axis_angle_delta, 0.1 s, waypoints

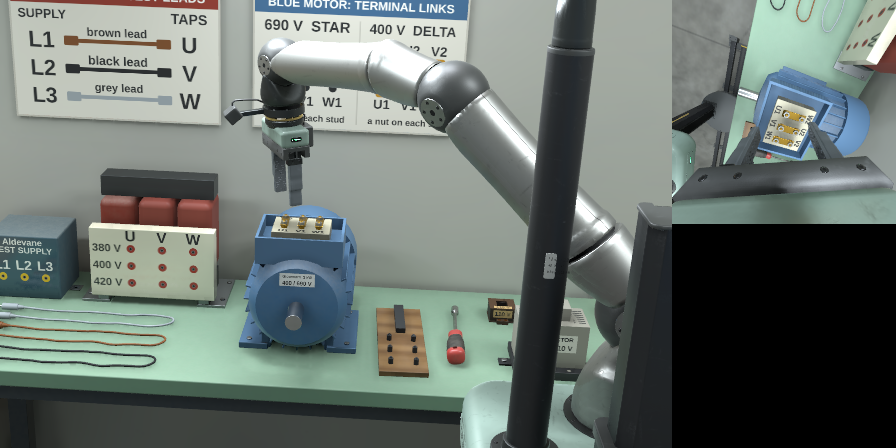R 407 513 289, 4 -6 -100, 90 43 1, 68. Camera -1182 352 800, 94 5 -34, 6 -100 4

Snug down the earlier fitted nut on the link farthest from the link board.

position: -1.8 -3.1 4.0; rotation: -0.20 -0.18 0.96 37.6; gripper: 7.1
